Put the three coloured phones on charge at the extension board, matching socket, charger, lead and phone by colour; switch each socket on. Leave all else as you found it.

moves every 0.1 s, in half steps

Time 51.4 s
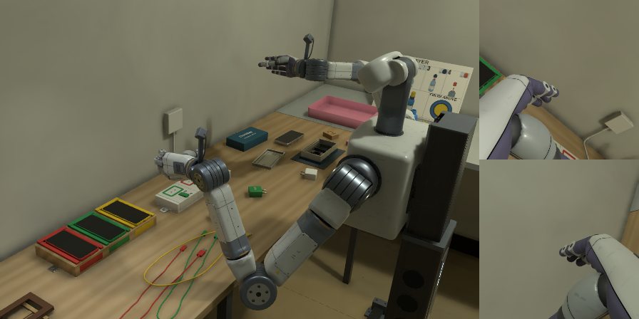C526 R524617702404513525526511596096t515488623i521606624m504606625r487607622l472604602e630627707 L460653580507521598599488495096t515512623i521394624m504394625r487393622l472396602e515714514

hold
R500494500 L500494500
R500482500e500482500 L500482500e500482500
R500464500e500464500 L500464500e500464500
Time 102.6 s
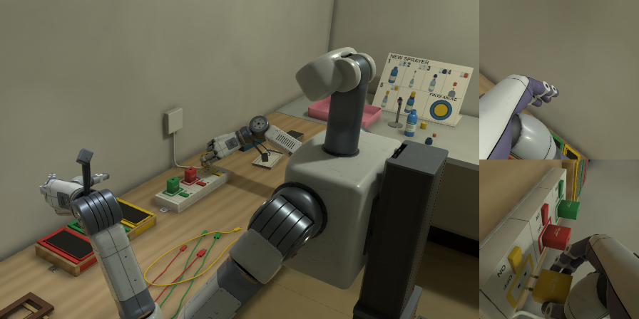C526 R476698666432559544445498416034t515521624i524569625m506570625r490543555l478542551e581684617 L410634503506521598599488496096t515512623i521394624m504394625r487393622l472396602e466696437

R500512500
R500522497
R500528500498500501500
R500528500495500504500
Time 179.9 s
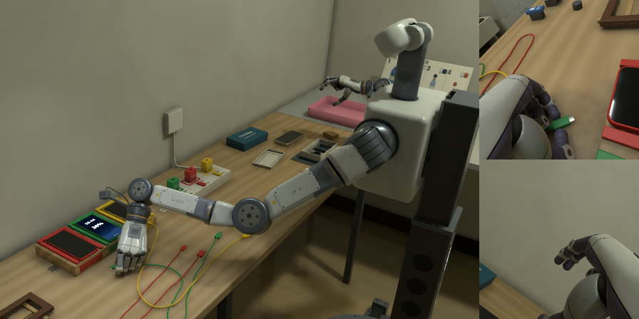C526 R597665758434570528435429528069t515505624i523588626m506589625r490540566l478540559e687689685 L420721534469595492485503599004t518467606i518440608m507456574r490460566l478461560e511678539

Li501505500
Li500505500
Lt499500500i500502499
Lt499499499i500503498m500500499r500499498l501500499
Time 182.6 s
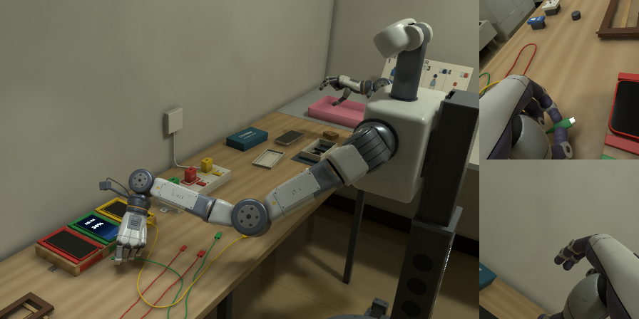C526 R596664758435570528435429528069t515505624i523588626m506589625r490540566l478540559e688689685 L421713535469595494489502599001t518465607i519445608m507455564r490458557l478458552e510677535

L509476516509528498500
L511480522510536500500
L512486523510540500500
L512490526513542500500
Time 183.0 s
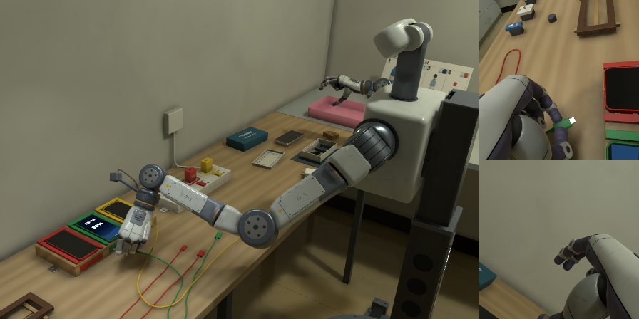C526 R596664758435570528435429528069t515505624i523588626m506589625r490540566l478540559e688689685 L423710539470595508513496599001t518465607i519445608m507455564r490458557l478458552e514680527

L510494527512540499500
L507498530512540499500
L504500529513540500500
L503504530513540500500
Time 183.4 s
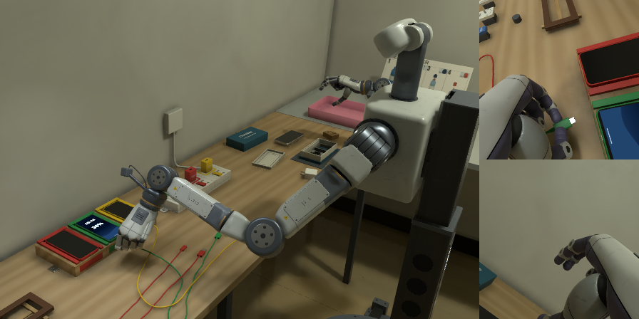C526 R596664758435570528435429528069t515505624i523588626m506589625r490540566l478540559e687689685 L424709546474594524540488591001t518465607i519445608m507455564r490458557l478458552e518682521

L499506528511538502500
L493510528510534500500e505496484
L487512522507526500500
L488510517504516499500
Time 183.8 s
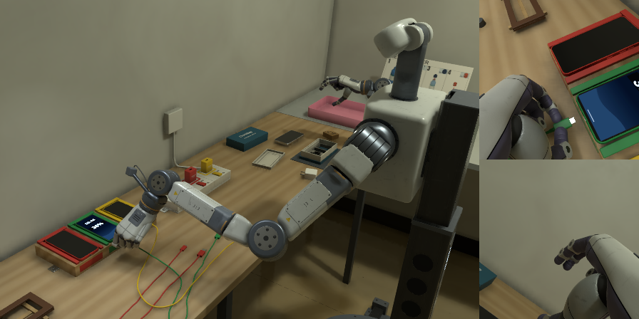C526 R596664758435570528435429528069t515505624i523588626m506589625r490540566l478540559e687689685 L423711551481592534558483580001t518465607i519445608m507455564r490458557l478458552e520682518

hold
L498502504t501491495i501505498m500500499r500499499l500500499
hold
hold
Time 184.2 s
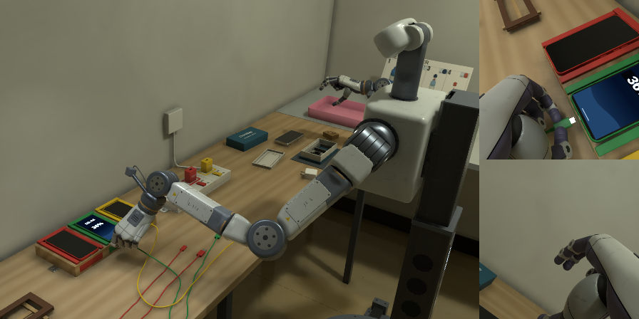C526 R596664758435570528435429528069t515505624i523588626m506589625r490540566l478540559e688689685 L423711552481592534559483579000t518465607i519444608m507455563r490457556l478458551e520682518

L500502500502500496500
L498502501504498492500
L495500504504498492500
L495500504
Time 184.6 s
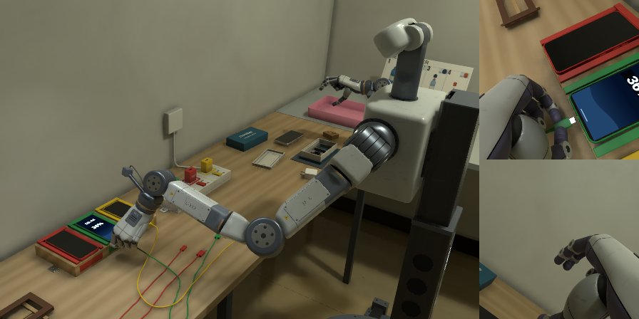C526 R596664758435570528435429528069t515505624i523588626m506589625r490540566l478540559e688689685 L422711553485592536558478579000t518465607i519444608m507455563r490457556l478458551e518681520

L497500502500500497500
hold
hold
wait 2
L501500502
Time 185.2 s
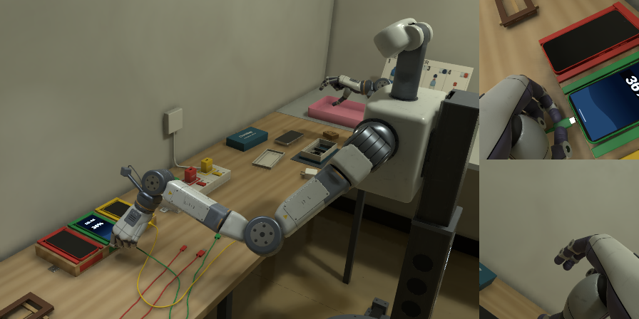C526 R596664758435570528435429528069t515505624i523588626m506589625r490540566l478540559e688689685 L422712553485592536557478579000t518465607i519444608m507455563r490457556l478458551e518681521

L500500503
hold
L497500502
L494500502
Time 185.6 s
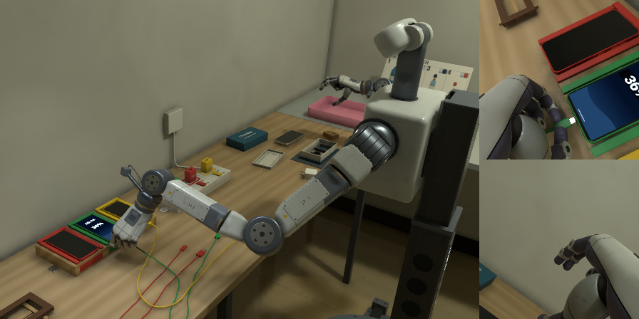C526 R596664758435570528435429528069t515505624i523588626m506589625r490540566l478540559e687689685 L422712553485592536557478579000t518465607i519444608m507455563r490457556l478458551e518681521

L494500502
L495500504t502491494
Lt502489493i501507497
Lt503488492i502508496
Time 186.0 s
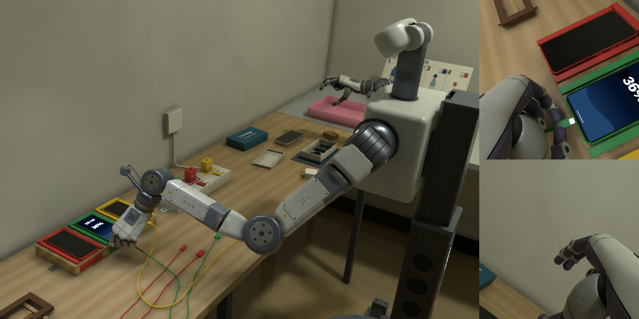C526 R596664758434570528435429528069t515505624i523588626m506589625r490540566l478540559e687689685 L421712553485592536557478579000t517465606i519444608m507455563r490457556l478458551e517681522

Lt503487492i502510496
Lt503486491i502511494
Lt503484490i501513493
hold
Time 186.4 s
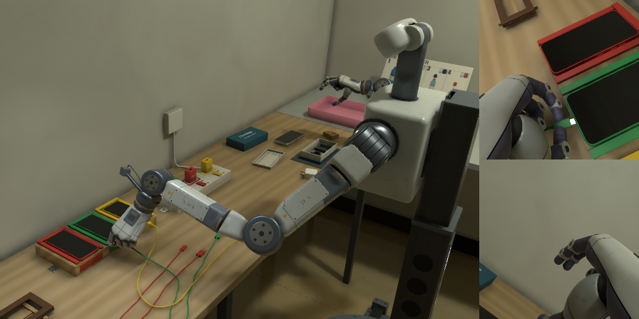C526 R596664758435570528435429528069t515505624i523588626m506589625r490540566l478540559e687689685 L421712553485592536557478579000t517464606i521444609m507455563r490457556l478458551e517681522

Li500513492
hold
L498500501
hold
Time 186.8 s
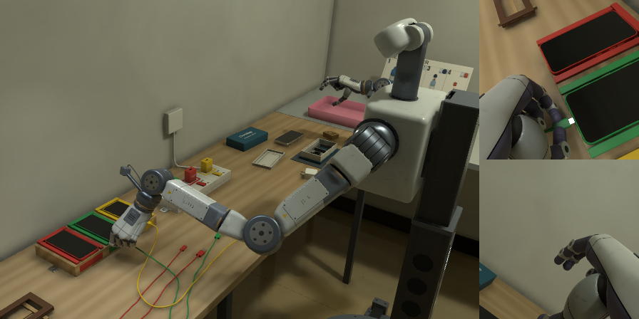C526 R596664758435570528435429528069t515505624i523588626m506589625r490540566l478540559e688689685 L421712554485592536557478579000t517464606i518444609m507455563r490457556l478458551e517681522

hold
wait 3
Lt505484490i503512494
L498500501502498499500t505480486i504516490
L497500502505494494500t506474479i506522483
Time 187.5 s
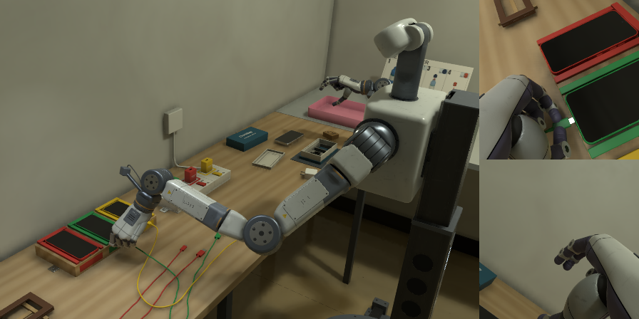C526 R596664758435570528435429528069t515505624i523588626m506589625r490540566l478540559e687689685 L421712553486592537557477579000t517464606i518444609m507455563r490457556l478458551e517680522

L495500504507492490500t506473479i506523483
L492500506507492490500t506472478i506524483
L490500507507494492500
L490500507
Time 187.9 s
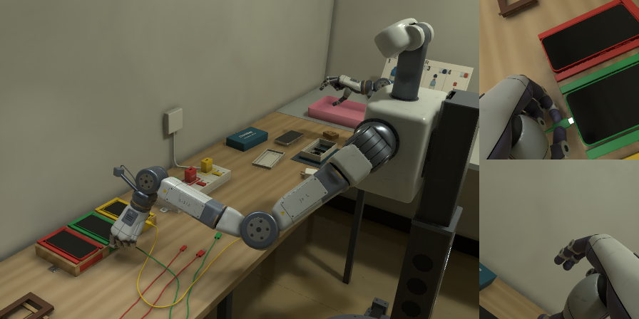C526 R597664758434570528435429528069t515505624i523588626m506589625r490540566l478540559e687689685 L421712554490591540551470581000t517464607i519445609m507455563r490457556l478458551e515679525

hold
hold
L490498507499502496500
L488498507500502490500
L486498508500502487500
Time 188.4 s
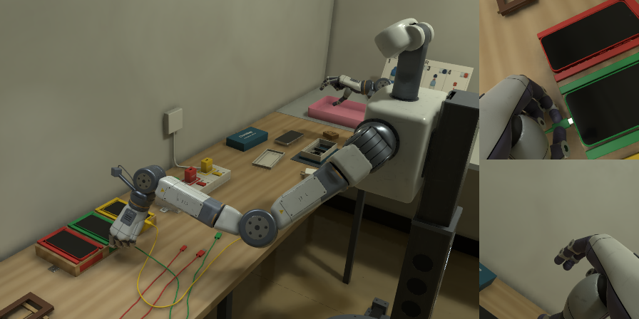C526 R597664758434570528435429528069t515505624i523588626m506589625r490540566l478540559e687689685 L421712554493591540550468580000t516464607i519445609m507455563r490457556l478458551e514678526

L486496508502502486500
L484496512502502489500t505474479i506524479
L482498513
L484498512500502497500
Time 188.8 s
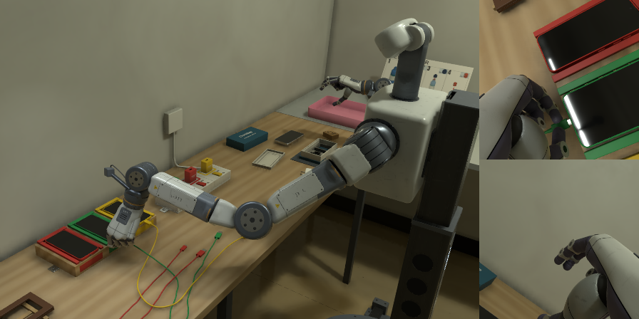C526 R597664758434570528435429527069t515505624i523588626m506589625r490540566l478540559e687689685 L421711554501591541548464580000t515464607i519445609m507455563r490457556l478458551e510675529

L487498512500502500500
hold
hold
hold
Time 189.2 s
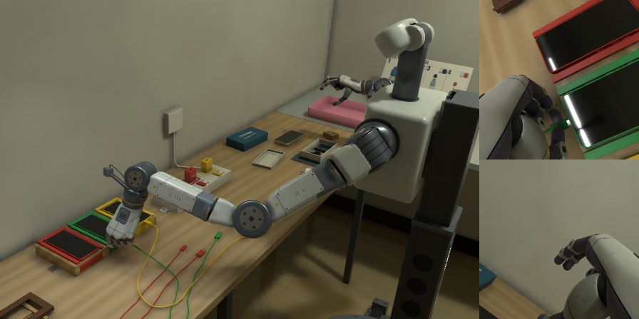C526 R597664758434570528436429527069t515505624i523588626m506589625r490540566l478540559e687689685 L420711554501591541548464580000t514464607i519445609m507455563r490457556l478458551e510674530

L487500512506498498500
L485500514509496496500
L482500516509496496500
L480500517506498498500
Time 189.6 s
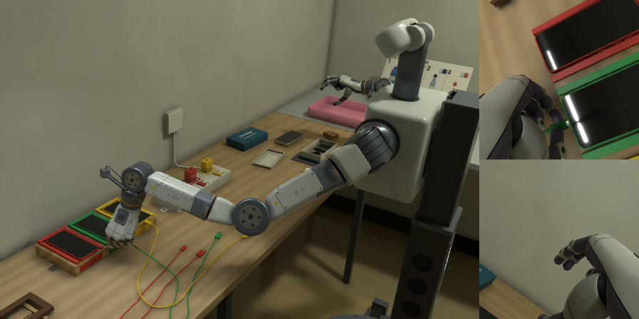C526 R597664758434570528436429527069t515505624i523588626m506589625r490540566l478540559e687689685 L420711554503589545545459579000t512464607i519445608m507455563r490457556l478458551e509673531

hold
L482500516503500500500
hold
L485498516
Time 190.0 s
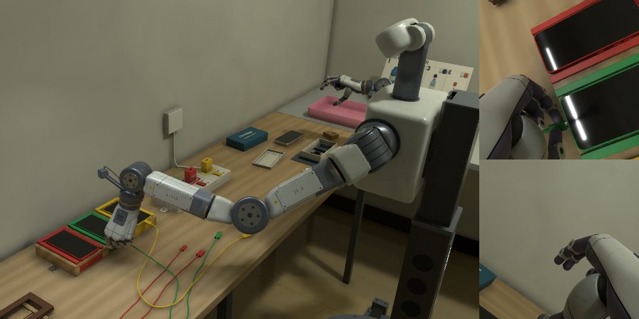C526 R597664758434570528436429527069t515505624i523588626m506589625r490540566l478540559e687689685 L420711554503589546544458579000t511463607i519445608m507455563r490457556l478458551e508672532

hold
hold
L486500518503496500500
L486500518506492498500
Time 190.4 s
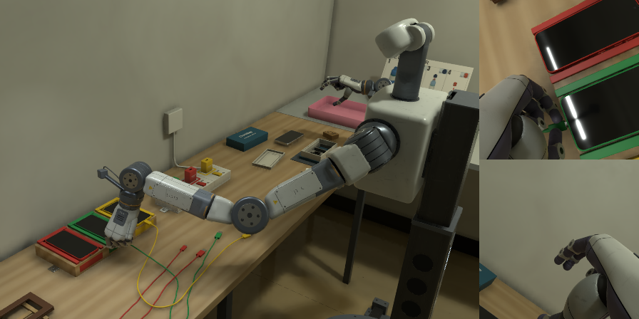C526 R597664758434570528436429527069t515505624i523588626m506589625r490540566l478540559e687689685 L420711555503589546542457580000t511463607i519445608m507455563r490457556l478458551e508672532

L487500520506490498500
L486500521506490498500
hold
hold
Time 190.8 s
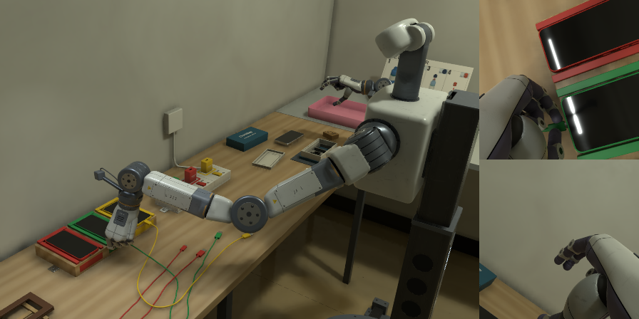C526 R597664758434570528436429527069t515505624i523588626m506589625r490540566l478540559e687689685 L419711555501587549536454581000t510463607i519445608m507455563r490457556l478458551e508672533

hold
L490500513t506486491i503514491
L495500506500500500500t500501500i500501500
L498500504t500502500i500498500
L501500502t501504500i500496500
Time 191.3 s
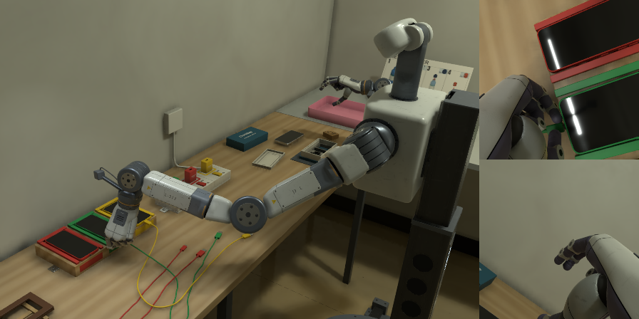C526 R596664758435570528435429528069t515505624i523588626m506589625r490540566l478540559e688689685 L419711555501587549537454581000t509465607i519444609m507455563r490457556l478458551e508672533

L503502498495502504500t503506500i499493499m500501503r500501502l500501501
L505502494490506510500t505504500m500501506r500500504l501503503
L508502494484510515500t505501500i499497500r500501505l501502505
L511502494479512518500t504499500m499500506r500501503
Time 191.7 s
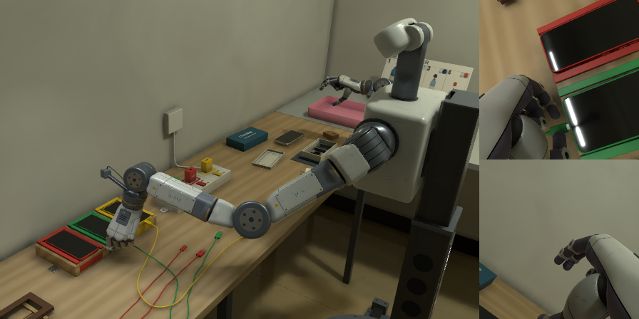C526 R596664758435570528435429528069t515505624i523588626m506589625r490540566l478540559e688689685 L420712554497591542543463582007t515469607i518438608m507456569r490458560l479461555e510675530

L512502496476512521500t503499500m499500505r500503504l500500502
L512504493472514523500t502499500i500501500m500500504l500499503
L512504493472514526500m500500502r500501503
L512504493474514525500m500500502r500500502l500500502
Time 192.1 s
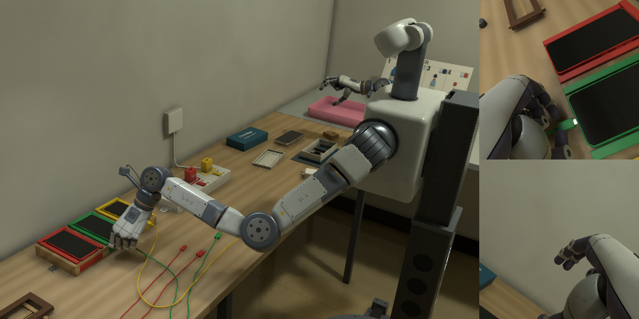C526 R596664758435570528435429528069t515505624i523588626m506589625r490540566l478540559e688689685 L422712552484595526555487583006t517468607i518438608m506457573r490460564l478460558e516680524

L512504496478514521500r500500502l500500501
L510504497482512516500e517506470
L508502497487508512500l501500501
L503500498490504507500l501501501
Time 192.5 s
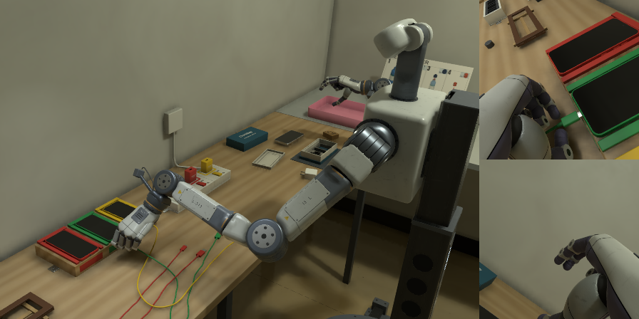C526 R596664758435570528435429528069t515505624i523588626m506589625r490540566l478540559e688689685 L424713551476596516561502579005t517468607i518438608m506457574r490460566l479460559e520682518

L502500499
hold
hold
L502502499508498504500t501495500i501505500
L504504499514496505500
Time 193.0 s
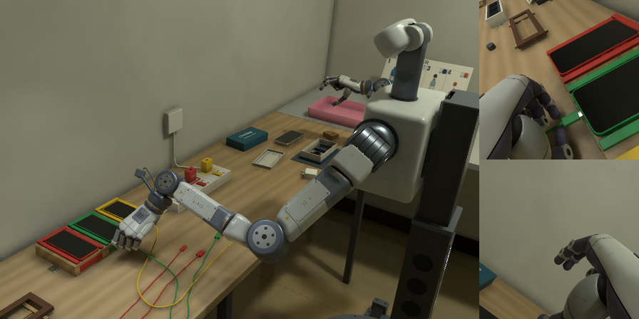C526 R596664758435570528435429528069t515505624i523588626m506589625r490540566l478540559e688689685 L424713551474595516561503579003t517467607i518439608m506457574r490460566l479461559e520682517

L504504499512496503500t500496500i500505500
L500502500
L495500504
L494500505t500502499i501503499
